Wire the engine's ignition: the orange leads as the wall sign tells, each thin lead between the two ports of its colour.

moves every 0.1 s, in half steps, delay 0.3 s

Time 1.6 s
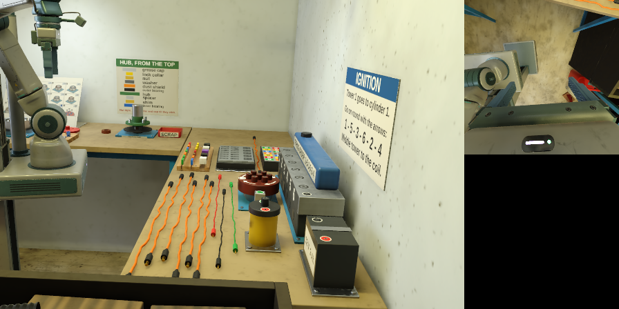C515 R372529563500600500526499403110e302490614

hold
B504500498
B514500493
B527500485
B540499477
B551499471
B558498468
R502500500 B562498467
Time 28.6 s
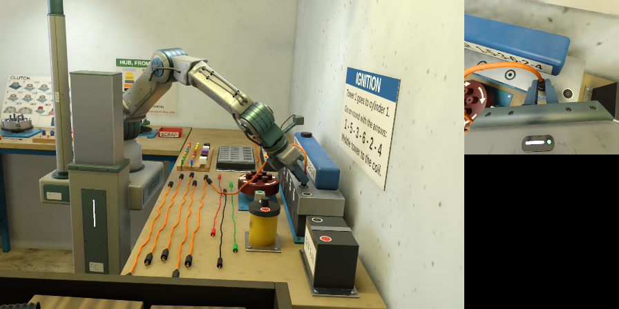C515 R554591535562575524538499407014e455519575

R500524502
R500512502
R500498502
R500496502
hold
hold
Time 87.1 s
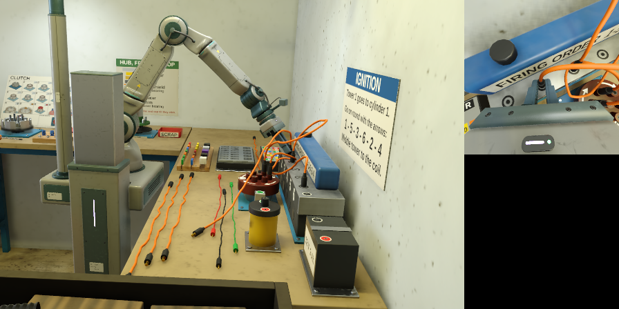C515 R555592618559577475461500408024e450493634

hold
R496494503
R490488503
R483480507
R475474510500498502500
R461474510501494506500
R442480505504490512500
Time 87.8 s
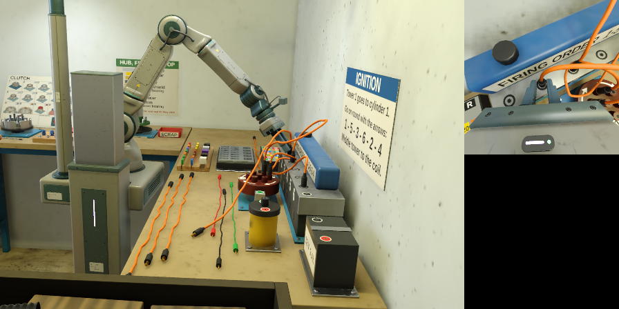C515 R554590619559577475461500408020e447491633

R426488491507484519500
R416492476508478527500
R416496466509474531500
R421500459507474531500
R428506452506474529500
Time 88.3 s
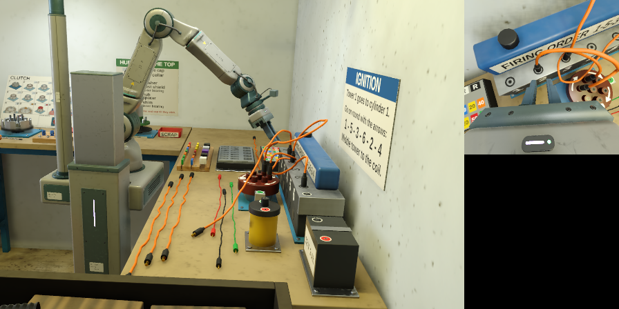C515 R539585619553583483470500405020e433486626

R431508448504474530500e481498470
R435508443504474530500
R438510440503476532500
R444512438501476532500
R448514435499476531500
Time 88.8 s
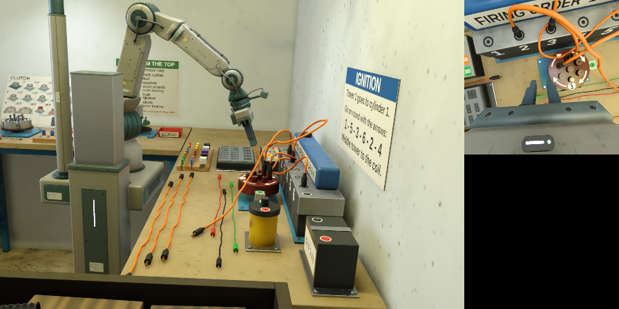C515 R519585606531595497493500400020e426484618

R452516434496476529500
R455516432494476529500
R459516431494474529500
R463518429492474529500e528520457
R469520428490476530500
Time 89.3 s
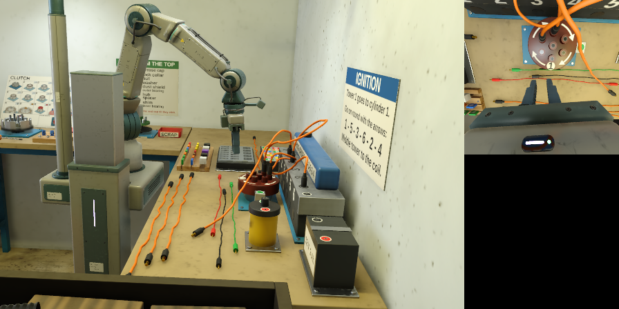C515 R505589589504600501516500401020e430487610

R473522427490476528500
R479524428488476528500
R483524428486476526500
R489526425486476526500
R491526425486476526500
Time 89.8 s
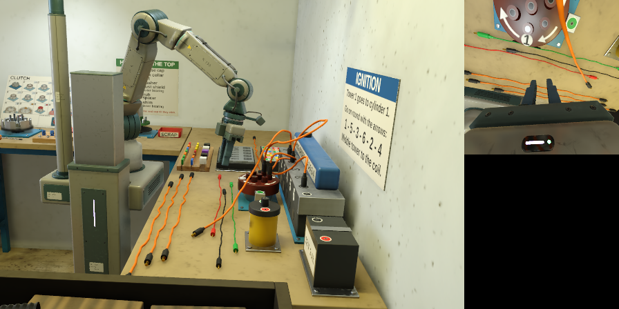C515 R496594570478597491538500408020e438493600

R493528426483474525500e540536470
R497530428481474523500
R499532429481476523500
R502534433481476523500
R501534437481476519500
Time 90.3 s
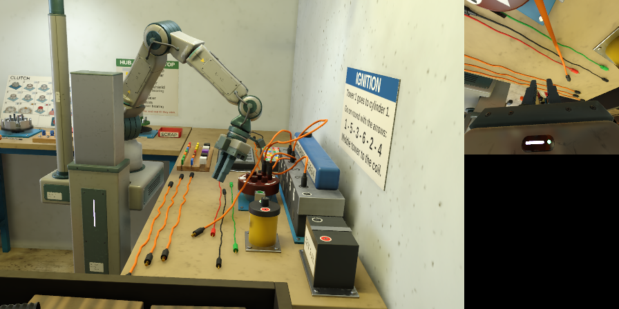C515 R493601552461588474557501418020e447500594

R500534443480476517500
R497530456482480515500
R497526468486484512500
R497520478489488508500
R496514486491490505500
